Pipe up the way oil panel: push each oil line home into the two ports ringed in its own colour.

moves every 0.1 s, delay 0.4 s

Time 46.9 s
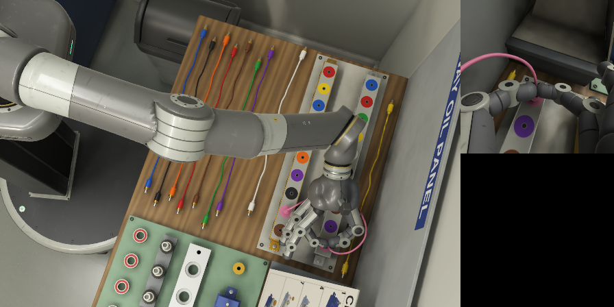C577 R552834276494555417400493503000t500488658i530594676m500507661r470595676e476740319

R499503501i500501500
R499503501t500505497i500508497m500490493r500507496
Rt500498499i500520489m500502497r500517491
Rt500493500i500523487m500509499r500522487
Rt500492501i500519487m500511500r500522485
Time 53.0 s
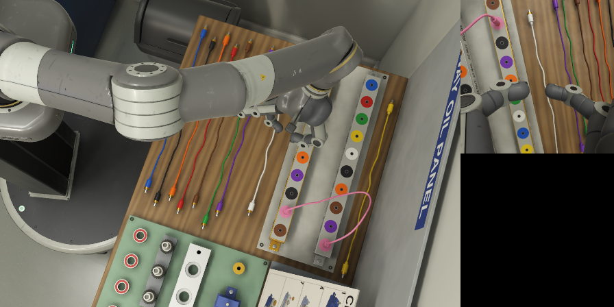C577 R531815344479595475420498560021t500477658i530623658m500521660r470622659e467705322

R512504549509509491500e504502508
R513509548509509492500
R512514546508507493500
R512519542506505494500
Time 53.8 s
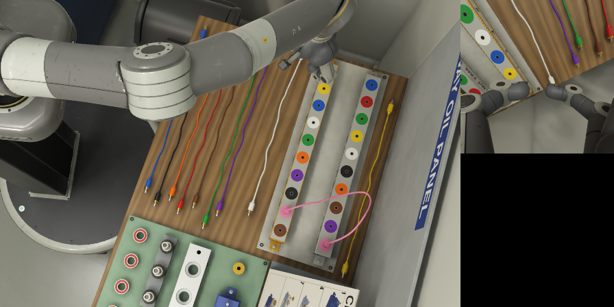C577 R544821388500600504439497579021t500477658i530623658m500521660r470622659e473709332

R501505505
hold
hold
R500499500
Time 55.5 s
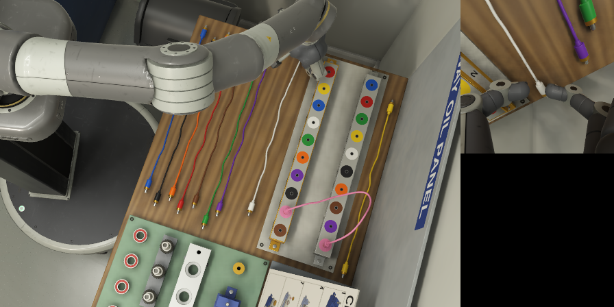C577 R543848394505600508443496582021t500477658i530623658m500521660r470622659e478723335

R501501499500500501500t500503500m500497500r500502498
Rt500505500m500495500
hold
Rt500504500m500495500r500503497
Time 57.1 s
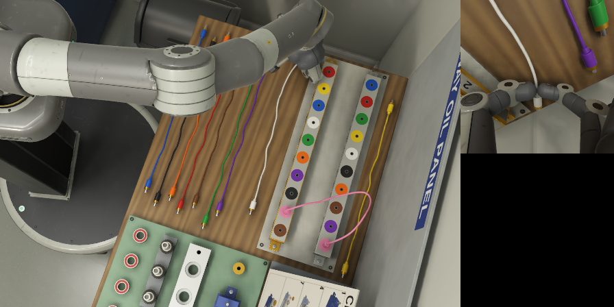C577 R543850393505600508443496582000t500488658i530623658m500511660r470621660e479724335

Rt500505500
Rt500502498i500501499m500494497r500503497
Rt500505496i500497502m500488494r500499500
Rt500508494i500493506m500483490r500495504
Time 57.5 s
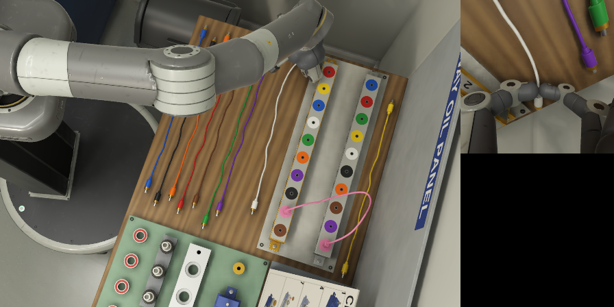C577 R543850393505600508443496582000t500490658i530623658m500512661r470621660e479724335

Ri500491507m500484491r500493505
Rt500507495i500492506m500487492r500494504
Rm500486492r500497502
R501499500t500508495i500492506r500500499
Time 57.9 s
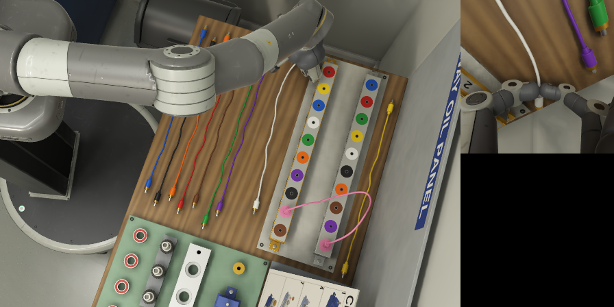C577 R543850393505600508443496582000t500491658i530618663m500511660r470616664e479724335

R501497500m500485491r500502499
R500495500
R500491500t500507495m500487492
R500484500t500504497i500496502m500491495r500502499
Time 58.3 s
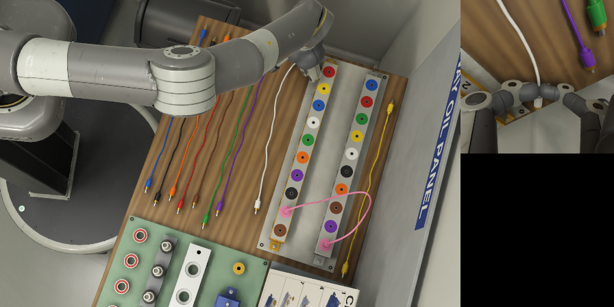C577 R543850394505600508443496582000t500491658i530615665m500511660r470606672e479724335

R500477500499499500500t500503498m500493496
R500469499496495500500e495483501
R499465498492490501500i500495503e495481507
R499466498490488502500i500493504e496482513
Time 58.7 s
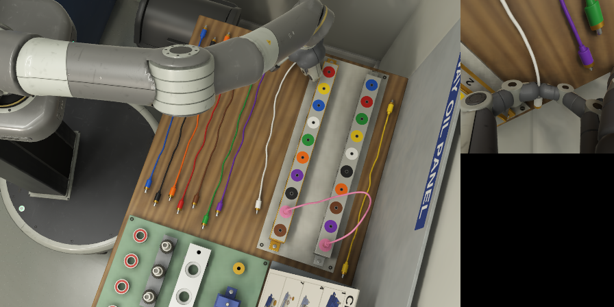C577 R543846393505600508443496582000t500491658i530608670m500510660r470607671e478721334

R500469498489487502500i500494503m500492496r500501499e497485516
R500471498488486502500t500505497i500498501r500502499e497487516
R500472498488487501500i500499500m500491495
R499473498489488501500t500504497m500492495r500500499
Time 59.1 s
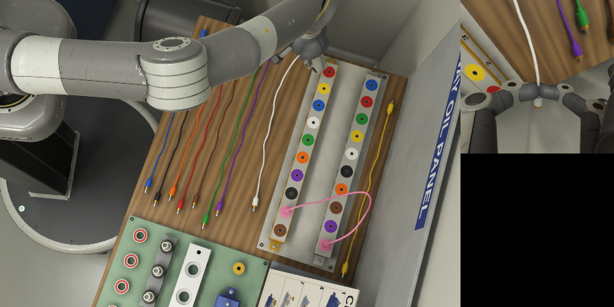C577 R543833393504600501435502576000t500491658i530605672m500510660r470607671e475712337

R499475498490488502500t500502498i500503498m500495497r500502498
R500481497492491501500i500508495r500504497
R500487499495494501500i500510494r500502498
R500494499497497501500t500503498m500494497
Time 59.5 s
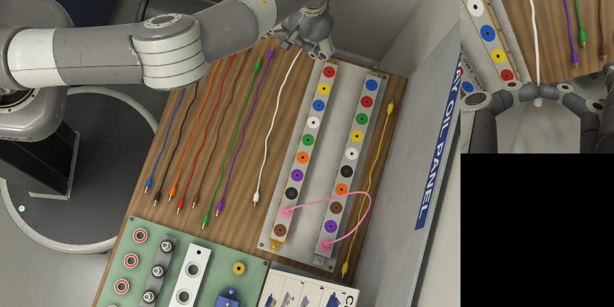C577 R543820391504599485421513560000t500491658i530600674m500510660r470609669e474706344

Rt500504498i500501499r500497502
R500500500i500494504r500493504
Ri500492505r500492505
Ri500492505r500492505
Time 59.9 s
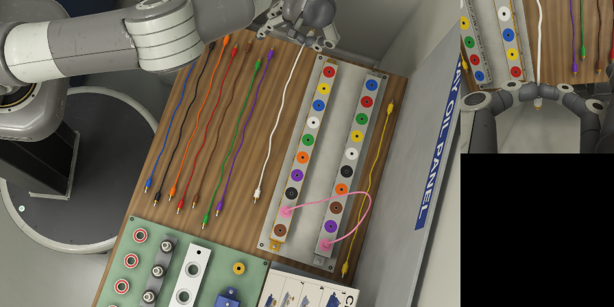C577 R542812390505597475414516548000t500491658i530608669m500510660r470611668e473703347

R503500495498498500500i500493504r500492504
R506500488496495500500i500494503
R509500482493491501500
R513500476491488501500i500497501r500497501
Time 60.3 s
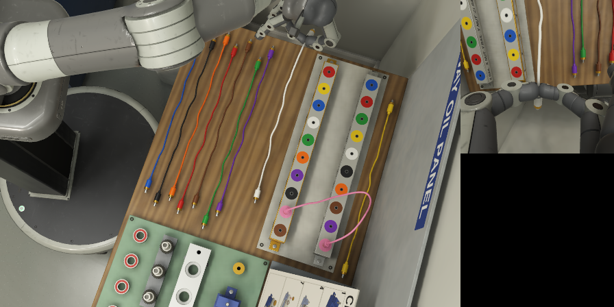C577 R542812390504597475414516548000t500491658i530602673m500510660r470603672e473703347

R514500474490487501500t500505498i500497501m500492496
R514500472489487501500t500505497m500491495e503507498
R515500472489487501500t500506497m500489494e503507497
R515500472489487501500t500507496m500488493e502505497
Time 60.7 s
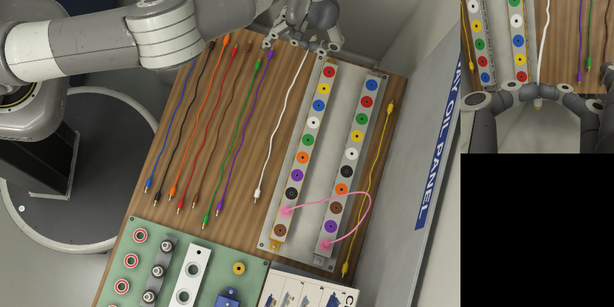C577 R546812382507594466408519534000t500491658i530597676m500510660r470596675e474705348

R514499473489487501500t500506496i500502499m500490494r500501500e502504497
R514500473489487501500i500504498m500489494r500503499e501504495
R514500472489487500500t500507496m500488493r500504499
R514501471489487500500t500506496i500504498m500489494r500503499
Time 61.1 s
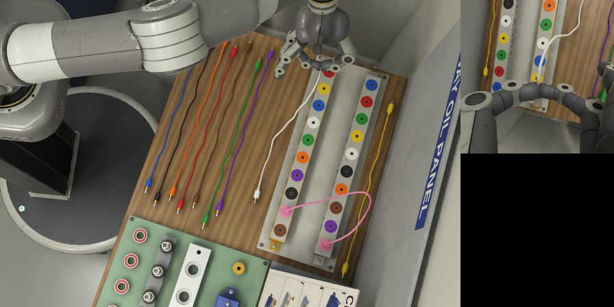C577 R552812371512588455403521514000t500491658i530595676m500510660r470595676e475707346

R514500471489486501500r500502499
R514500472489486501500t500507496m500488493
R514501472489487501500
R514502472490487501500t500508495i500499501m500487492r500499500e500506486
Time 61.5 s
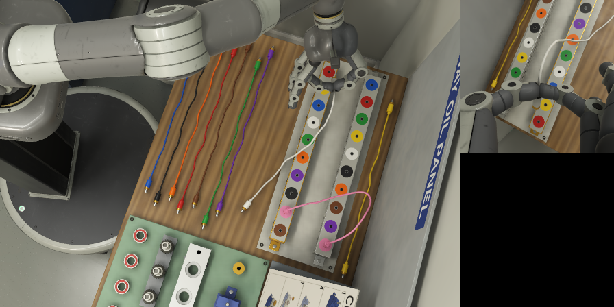C577 R560812357523579443403519488000t500491658i530598674m500510660r470599675e475709344

R514503472490487500500i500498501m500486492r500498501
R513505472489487500500i500497502m500486491r500497501
R513507473489487501500i500497501r500497501
R513510474490487501500i500497501r500497501
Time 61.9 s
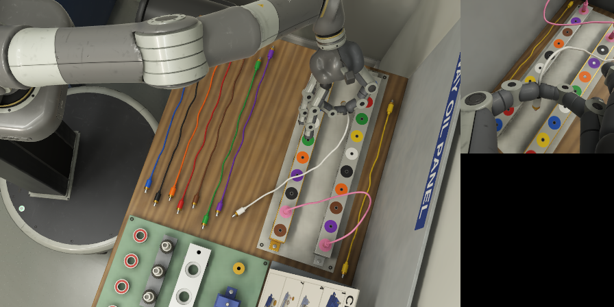C577 R565812345532571437406514468000t500491658i530599674m500510660r470600674e475711339

R511514477492489500500
R507518483494492500500
R504521492e504516495
R502522498i500499501m500487492r500499501e505517498
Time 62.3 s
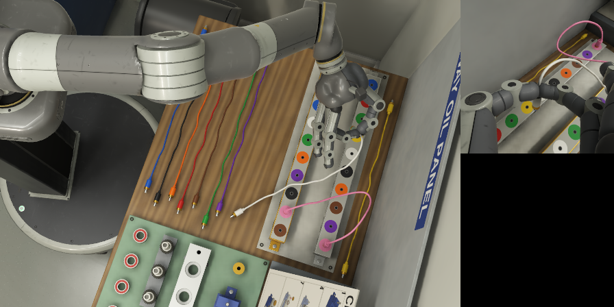C577 R573815331545559434416504446000t500491658i530596676m500510660r470596675e475714335

R500521500t500505497m500491495r500498501e505516501
R499517501t500504497m500493496
R500509501r500499500
R500503500
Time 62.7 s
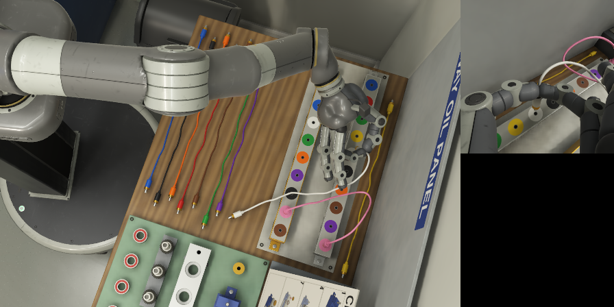C577 R575824327550556434420500440000t500491658i530595676m500510660r470595676e477720333

Rr500501500
hold
hold
R499503499
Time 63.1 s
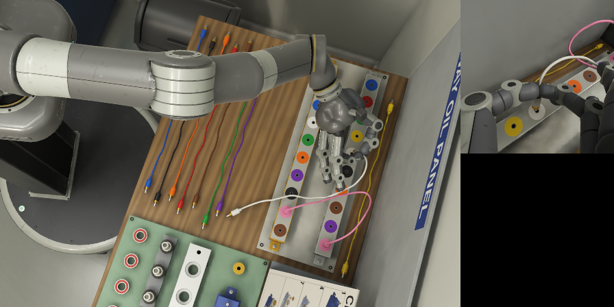C577 R575829327550556434420500440000t500491658i530594677m500510660r470593676e478724333

R499507497
R499508497
R499507498
R500505500
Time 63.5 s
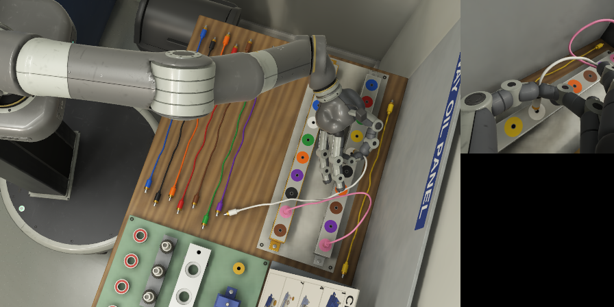C577 R575829327550556434420500440000t500491658i530594677m500510660r470595676e478724333

R500504501
R499503502t500504498i500501499
R497501504t500503498i500503499m500495497r500502499
R496500505i500507496r500507497
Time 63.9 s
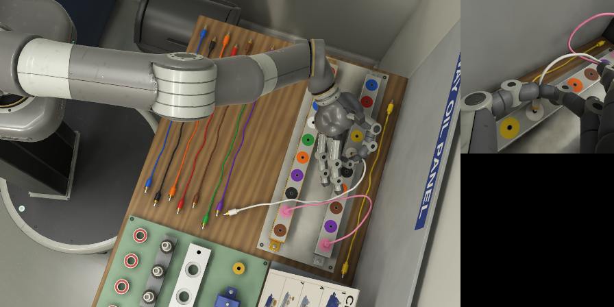C577 R574832326550556434420500440000t500491658i530594677m500510660r470595676e479726333

R496500506i500510495r500510495
R496501506i500511494r500511494
R496501507i500510495r500509494
R496502507i500508495r500508495
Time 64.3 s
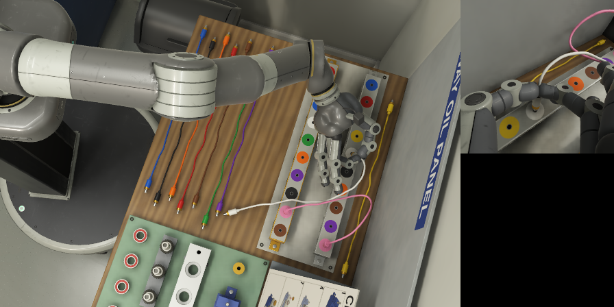C577 R574832327550556434420501440000t500491658i530597675m500510660r470597676e479726334

R497502506m500494497r500506496
R498502504t500504498r500503498
Ri500499500m500493496r500500501
Rt500505497i500498501m500492496r500498501
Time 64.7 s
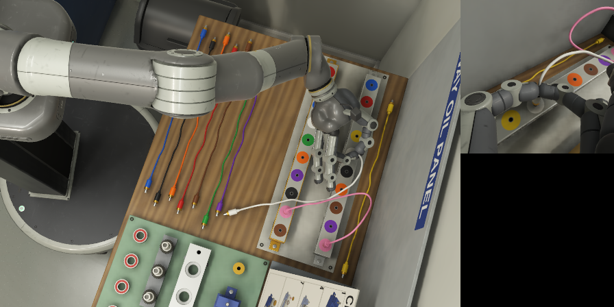C577 R572832329550556434420501440000t500491658i530609669m500510660r470608669e479725335

Ri500497502m500491495r500496502
Rt500506497i500497502r500499500
Ri500496503m500490495r500497502
R499504500t500507496i500496503m500489494r500496503
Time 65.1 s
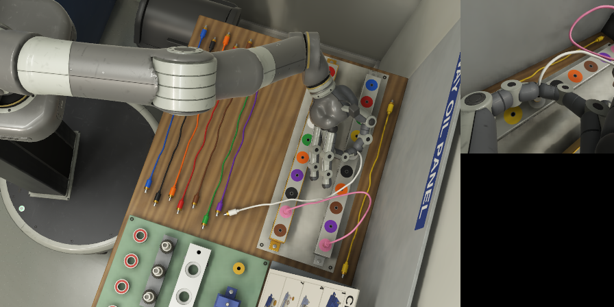C577 R572832330550556434420501440000t500491658i530610668m500510660r470612667e479725335

R499507501i500495503m500488494r500494504
R499510501i500495503m500488493r500495503
R499513501t500508495i500496502m500487492r500496502
R499513501i500495502m500486492r500496502
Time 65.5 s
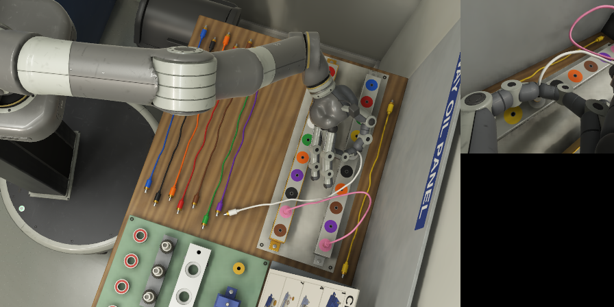C577 R572832330550556434420501440000t500491658i530606671m500510660r470607670e479725335

Rt500509495i500496502r500496502
R498509500i500495502r500495502
hold
Rr500496502
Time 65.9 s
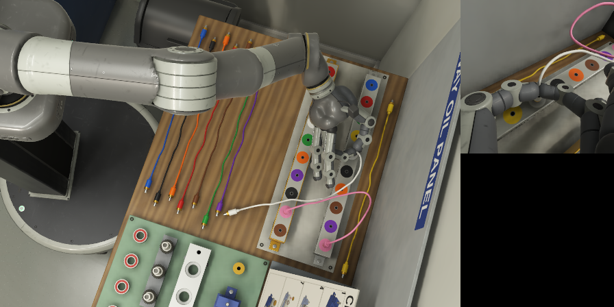C577 R572834330550555434420501440000t500491657i530601674m500510660r470602673e479726336

R498508500
R498504500
R499502500t500507496i500501500m500487493r500501499
Rt500501498i500512494m500494496r500512493
